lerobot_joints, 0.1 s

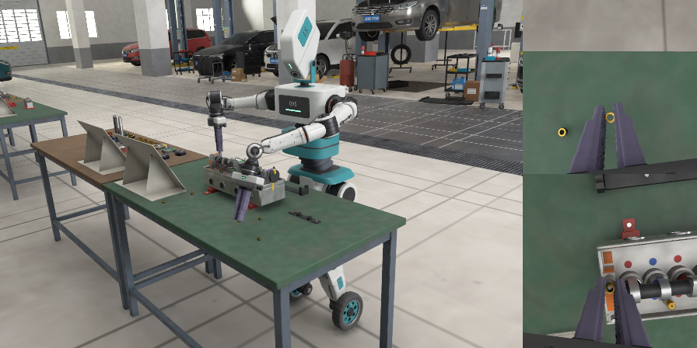R joints 75 64 -61 119 92 -106 -111, 386 -290 189, 0 1 -100, 27 96 1, 12. L joints 88 28 -104 60 77 -58 47, 702 256 76, 43 7 -90, 15 -99 0, 12. Torso joints 388. Base. Camera 1668 1564 763, -61 -73 -30, -76 65 -5
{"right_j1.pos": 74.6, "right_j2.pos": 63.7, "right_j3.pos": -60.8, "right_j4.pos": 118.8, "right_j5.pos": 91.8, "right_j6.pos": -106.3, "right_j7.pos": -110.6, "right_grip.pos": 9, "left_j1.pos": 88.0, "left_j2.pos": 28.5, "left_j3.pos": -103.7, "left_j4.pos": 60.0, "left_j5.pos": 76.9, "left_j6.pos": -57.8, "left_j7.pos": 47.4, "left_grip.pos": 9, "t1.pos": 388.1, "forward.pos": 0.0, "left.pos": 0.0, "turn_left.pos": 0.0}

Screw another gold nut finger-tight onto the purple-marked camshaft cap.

{"right_j1.pos": 74.5, "right_j2.pos": 63.7, "right_j3.pos": -60.6, "right_j4.pos": 118.8, "right_j5.pos": 91.9, "right_j6.pos": -106.6, "right_j7.pos": -110.6, "right_grip.pos": 0, "left_j1.pos": 94.2, "left_j2.pos": 33.2, "left_j3.pos": -104.5, "left_j4.pos": 71.9, "left_j5.pos": 78.6, "left_j6.pos": -61.9, "left_j7.pos": 48.7, "left_grip.pos": 0, "t1.pos": 387.1, "forward.pos": -0.1, "left.pos": 0.0, "turn_left.pos": 0.0}
